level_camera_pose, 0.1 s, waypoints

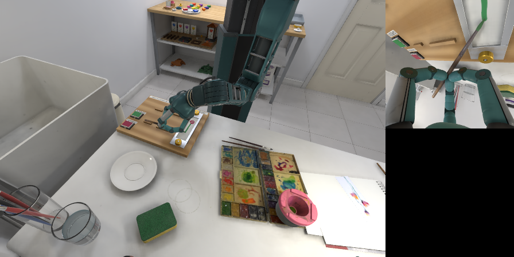R -83 460 440, -62 77 -19, 29 1 -96, 2, tips 0 -15 135, 6 3 136, -6 3 137. Base. Camera 539, 4 72 69, 100 -5 0
R479615360438577481529501404002t500500500i500500500m500500500 B500500500

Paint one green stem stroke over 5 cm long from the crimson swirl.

R478615357438576481529500404000t500513491i484491485m515491485
